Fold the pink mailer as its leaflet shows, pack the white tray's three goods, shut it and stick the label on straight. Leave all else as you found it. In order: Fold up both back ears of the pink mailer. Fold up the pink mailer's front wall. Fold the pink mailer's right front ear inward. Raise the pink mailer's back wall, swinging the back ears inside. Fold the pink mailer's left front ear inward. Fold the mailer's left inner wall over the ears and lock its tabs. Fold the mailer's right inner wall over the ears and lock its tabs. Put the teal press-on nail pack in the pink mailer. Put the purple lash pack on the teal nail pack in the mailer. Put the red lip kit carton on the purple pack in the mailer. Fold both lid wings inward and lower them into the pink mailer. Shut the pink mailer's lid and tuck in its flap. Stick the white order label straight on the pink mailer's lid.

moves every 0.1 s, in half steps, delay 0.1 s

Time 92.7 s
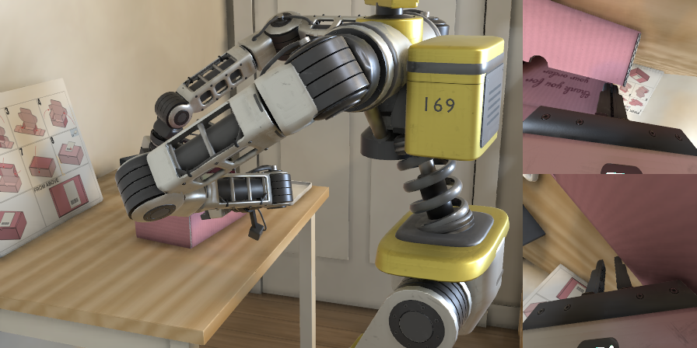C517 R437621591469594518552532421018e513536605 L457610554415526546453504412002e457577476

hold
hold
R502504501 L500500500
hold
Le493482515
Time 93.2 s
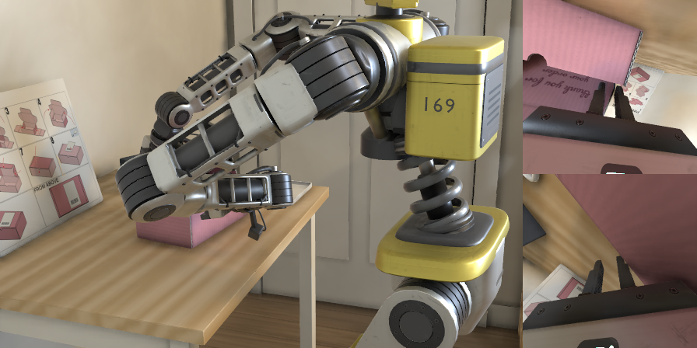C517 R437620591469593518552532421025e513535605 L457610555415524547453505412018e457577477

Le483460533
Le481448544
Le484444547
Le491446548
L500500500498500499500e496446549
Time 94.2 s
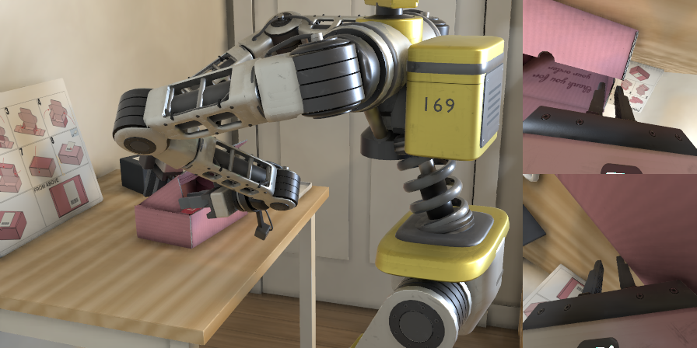C517 R437620591469593518552532421025e513536605 L461608552416525548452504413018e454556495

L555474497488504487500e511454546
L554472498486504486500e524410577
L554450514482502477500e524400562
L554426532476500467500
L535414555474500463500e503392500
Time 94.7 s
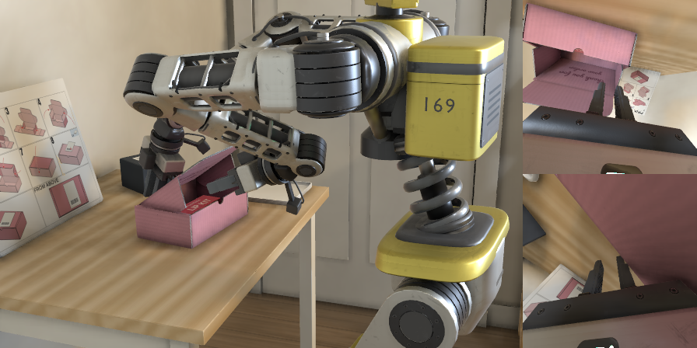C517 R437621591469593518552532421025e513536605 L476599551422542546449501414018e458542507

L509418567477502462500e504378485
L497442553487500476500e502424486
L498476522495500488500e498478490
hold
hold
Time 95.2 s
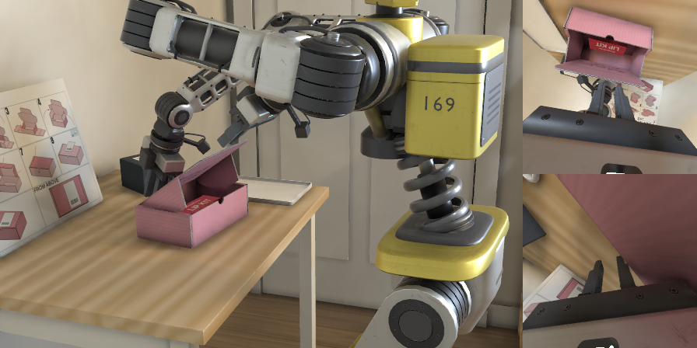C517 R437621591469593518552532421025e513535605 L480582563436567538449500414018e458522505

hold
hold
hold
L498504499
hold
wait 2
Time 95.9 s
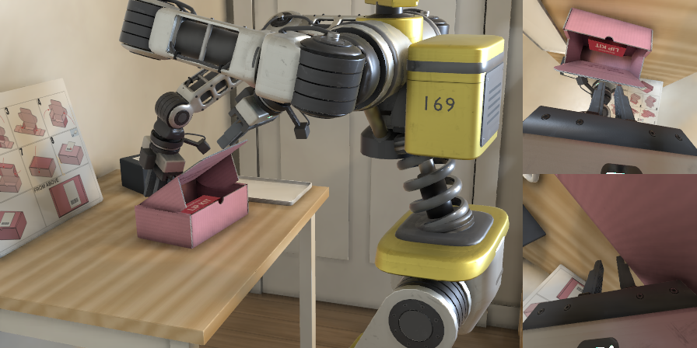C517 R437621591469594518552532421025e513535605 L480583563436567538449500414018e458523505

L497506503500498500482
L494512508500496500500
L488516511
L487516510
L493524502
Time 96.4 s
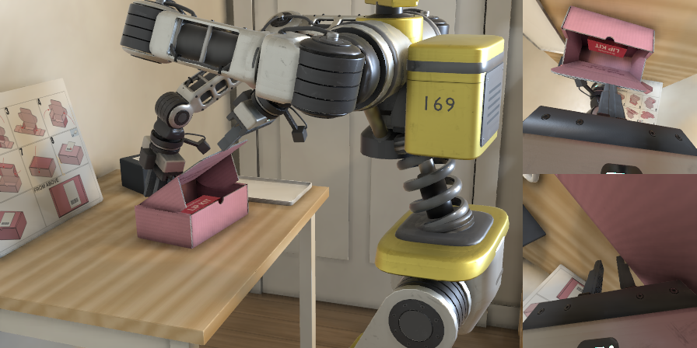C517 R437621591469594518552532421025e513535605 L478585565436567537450500413000e458524505

L501536498
L505554497
L503566497e512536520
L490570502e507534514
L475566511e503536505
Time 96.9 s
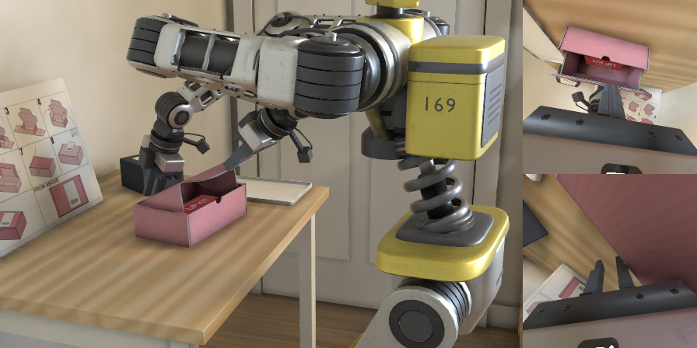C517 R436620592468593519552534421022e513536605 L481597563436568537450500413000e459530508

R506508492 L462560518e497530500
R504512495 L459550521
R503514497 L459536521
R503518497 L465526517
L477512512
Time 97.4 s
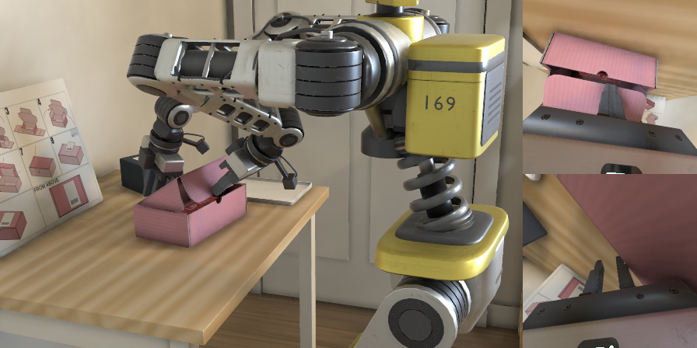C517 R436621592469593518552533421023e513536604 L473609568436567537450500413000e459537508

hold
hold
R503512497
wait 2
R501516498502500501506
R500518500503500503500
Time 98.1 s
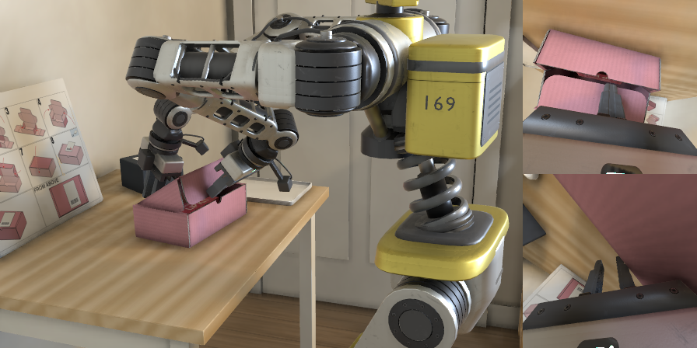C517 R436621592469593518552532421024e512536604 L472610569436567537450500413000e458538508

R500522500505500507500
R496524502506500508500 L497500500
R495526503507500511500e502518501 L508494494
R495524503508500512500e505518504 L517482489
R497520503e500512500 L516462490
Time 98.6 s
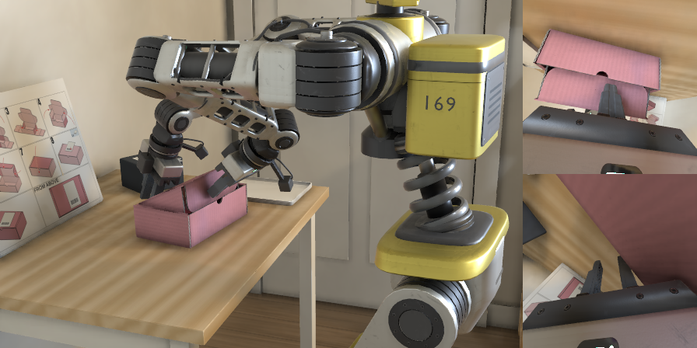C517 R434623592465591520551537422028e512538604 L473610568436567537450500413000e458538508

Re498512499 L509448495
L485456508
L464472522e493472486
L459502523
L470530517
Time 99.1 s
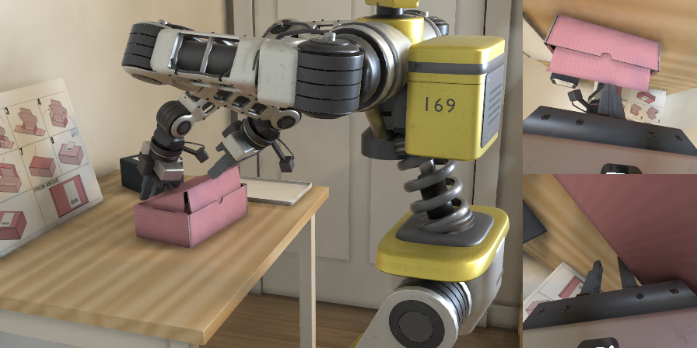C517 R434624592463590521550539423029e513539604 L471600569436567537450500413000e457531506

L484544510
L493548505
L497550500
R502498501 L497546500e508524512
R509464495500500500500 L500530500500500500500e505514507
